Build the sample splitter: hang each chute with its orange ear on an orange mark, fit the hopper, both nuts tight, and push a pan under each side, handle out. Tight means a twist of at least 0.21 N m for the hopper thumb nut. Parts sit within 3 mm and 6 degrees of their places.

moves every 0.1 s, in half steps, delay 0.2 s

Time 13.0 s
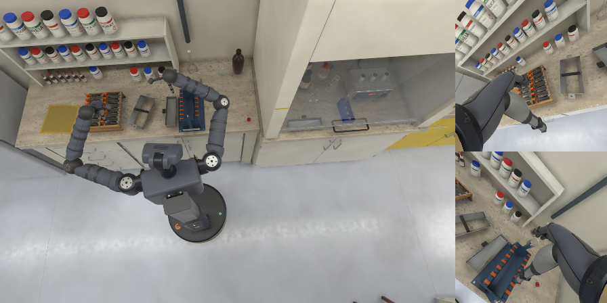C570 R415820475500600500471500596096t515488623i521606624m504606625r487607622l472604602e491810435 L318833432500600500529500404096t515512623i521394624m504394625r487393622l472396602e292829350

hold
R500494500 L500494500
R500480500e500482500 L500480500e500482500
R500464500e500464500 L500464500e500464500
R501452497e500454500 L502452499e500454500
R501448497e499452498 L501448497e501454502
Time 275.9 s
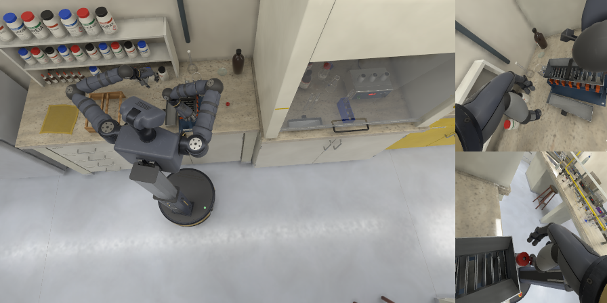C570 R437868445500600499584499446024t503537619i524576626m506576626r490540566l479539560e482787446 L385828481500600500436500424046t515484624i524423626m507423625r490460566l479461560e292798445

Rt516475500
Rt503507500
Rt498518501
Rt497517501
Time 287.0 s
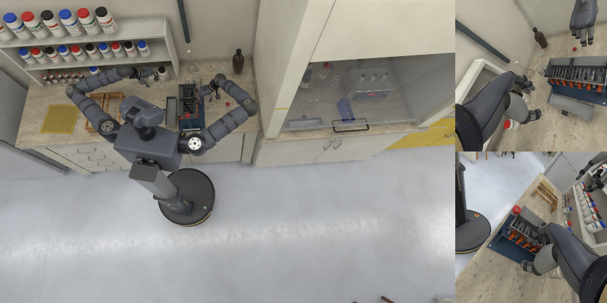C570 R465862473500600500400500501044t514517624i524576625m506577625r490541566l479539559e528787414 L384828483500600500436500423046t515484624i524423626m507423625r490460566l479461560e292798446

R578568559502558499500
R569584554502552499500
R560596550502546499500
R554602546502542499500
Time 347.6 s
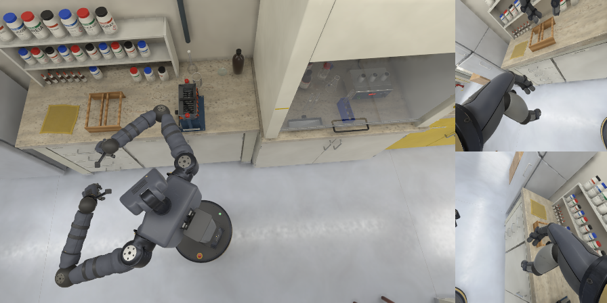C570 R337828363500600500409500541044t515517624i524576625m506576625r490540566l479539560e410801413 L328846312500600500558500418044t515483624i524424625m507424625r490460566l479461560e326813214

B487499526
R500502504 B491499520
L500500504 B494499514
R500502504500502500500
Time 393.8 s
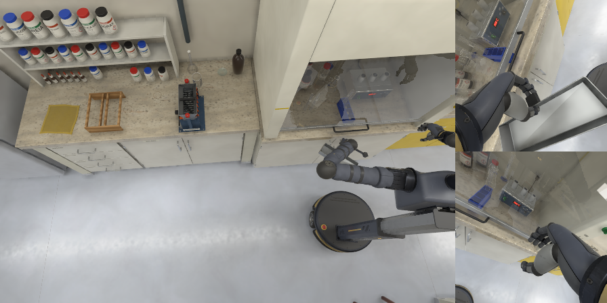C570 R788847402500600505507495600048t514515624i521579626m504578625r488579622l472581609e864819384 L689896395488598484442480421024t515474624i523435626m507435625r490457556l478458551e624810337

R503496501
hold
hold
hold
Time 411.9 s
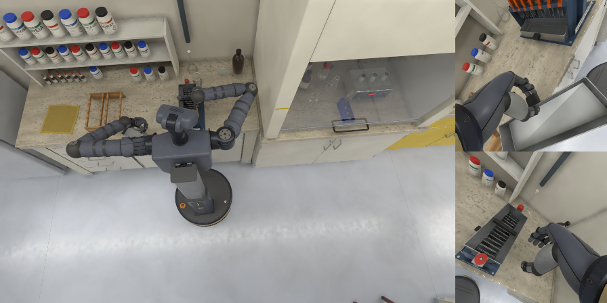C570 R453844462500600500490500600048t514515624i521579626m504578625r488579622l472581609e532814458 L355896435491598481459479411024t515475624i524435625m506435625r490457556l478458551e303811366

hold
hold
R501490502e499484498 L506492504
R501474502e504470498 L512482508500504500500
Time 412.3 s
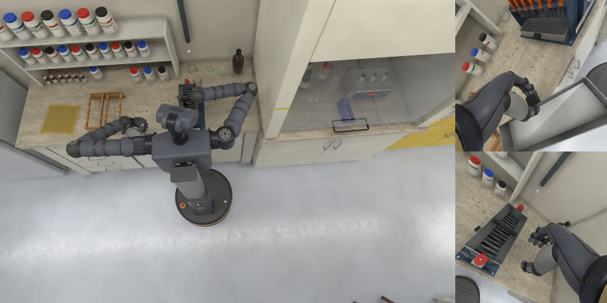C570 R453844462500600500490500599048t514515624i521579626m504578625r488579622l472581609e532814458 L355896435491598481459479411024t515475624i524435625m506435625r490457556l478458551e303811367

R500448500e504440494 L522468514500506500500
R501424497e509410485 L531454519498508501500
R501400497e513382470 L542436529498512501500
R500380500e513364452 L551422538500514500500
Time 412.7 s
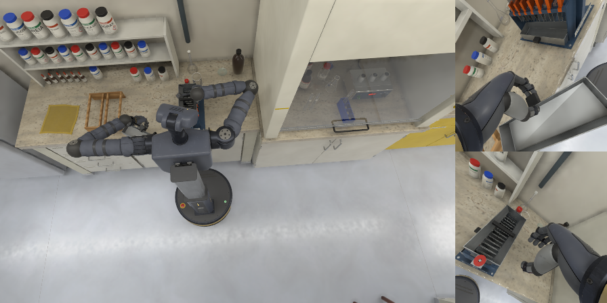C570 R453838463500600500490500599048t514515624i521579626m504578625r488579622l472581609e532807458 L357892437491598482457480412024t515475624i524435625m506435625r490457556l478458551e302812367

R501370502e511372442 L556414545500516500500
R502368499e503396444 L559410548498516501500
R502370499e495418452 L563412550498518501500
R501374502e490426454 L567416555497520499500
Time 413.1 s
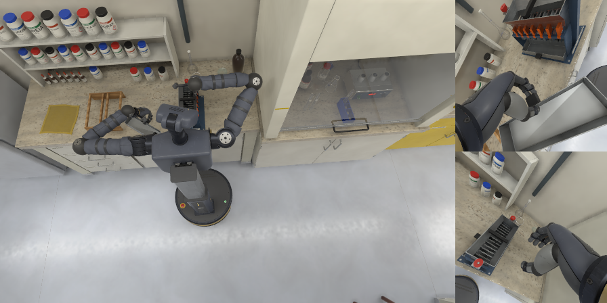C570 R453814462500600500490500600048t514515624i521579626m504578625r488579622l472581609e535781449 L367877445489598483449480416024t515475624i524435625m506435625r490457556l478458551e303824377

R501390502e487438457 L573426559497522499500
R500412500e488448459 L581440562500524500500
R502440499e491466471 L588454563500528500500
R502464499 L596468561500530500500
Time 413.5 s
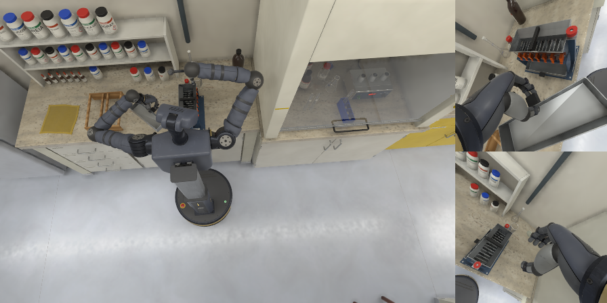C570 R453788462500600499490501599048t514515624i521579626m504578625r488579622l472581609e533764439 L381859457487598483437479425024t515475624i524435625m506435625r490457556l478458551e312837404

R502484499 L602482559500530500500
L606492553500532500500
L609498545500532500500
L610500538500532500500
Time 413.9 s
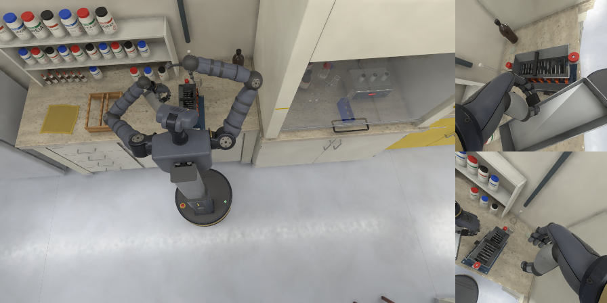C570 R453779462500600499490501599048t514515624i521579626m504578625r488579622l472581609e531760435 L398853468485598486424479438024t515475624i524435625m506435625r490457556l478458551e329839429

L613498530500532500500
L616498522500532500500
L618500517501532497500
L619500514501530497500
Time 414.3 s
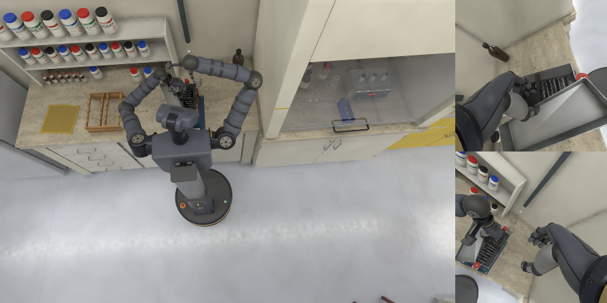C570 R453779462500600500490500599048t514515624i521579626m504578625r488579622l472581609e531760435 L424852479481598489411478461024t515475624i524435625m506435625r490457556l478458551e350837444

L621498510500530500500
L621498509500528500500
L617500506500520500500e594460514
L609502507502510499500e577440511
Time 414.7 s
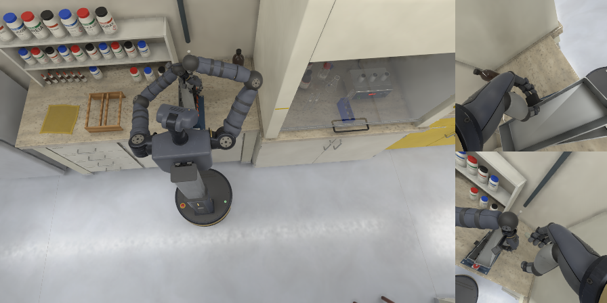C570 R453779462500600500490500599048t514515624i521579626m504578625r488579622l472581609e531760435 L450852483479598494404479482024t515475624i524435625m506435625r490457556l478458551e372834452

L584518510e555448505
L555542510e533474500
L527570505e509492500
L508592503e489498501
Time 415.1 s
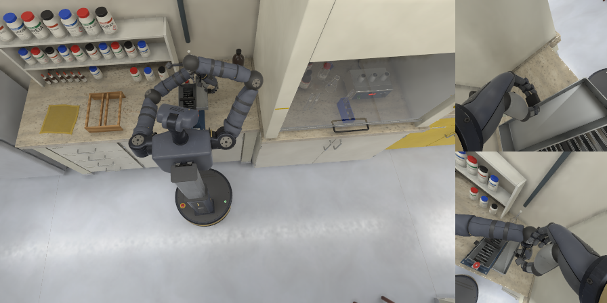C570 R453779462500600500490500599048t514515624i521579626m504578625r488579622l472581609e531759435 L472854485479598496403478492024t515475624i524435625m506435625r490457556l478458551e390824455

L496606502e483502501
L496610500e490524498
L497610499e499546494
L499608498e505566487
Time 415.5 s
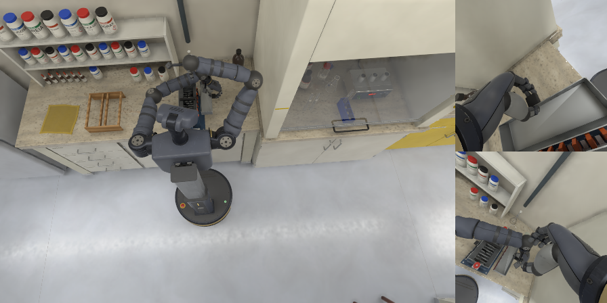C570 R453779462500600500490500599048t514515624i521579626m504578625r488579622l472581609e531760435 L476869485479598496403479492024t515475624i524435625m506435625r490457556l478458551e391823455

L500598500m500509497
R500500500 L500586500
L499570498500500500500
L499556498
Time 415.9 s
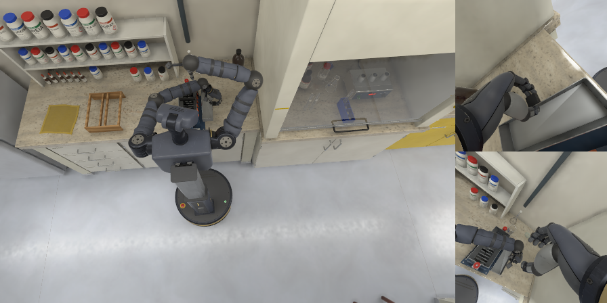C570 R453779462500600500490500599048t514515624i521579626m504578625r488579622l472581609e531759435 L476895486479598496403479492024t515475624i524435625m506435625r490457556l478458551e392835452

L499538498
L500524500
L500510500
hold
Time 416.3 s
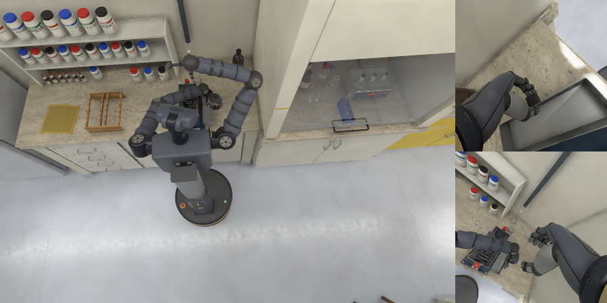C570 R453779462500600500490500599048t514515624i521579626m504578625r488579622l472581609e531759435 L476908485480598496403479492025t514474624i524435625m507435625r490457556l478458551e394842450

hold
hold
hold
hold
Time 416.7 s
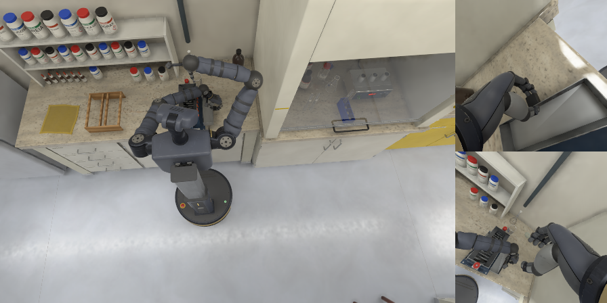C570 R453779462500600500490500599048t514515624i521579626m504578625r488579622l472581609e531759435 L476910485480598496402479492025t514474624i524435625m507435625r490457556l478458551e395843450

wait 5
L501500502
hold
Lt504475492
hold
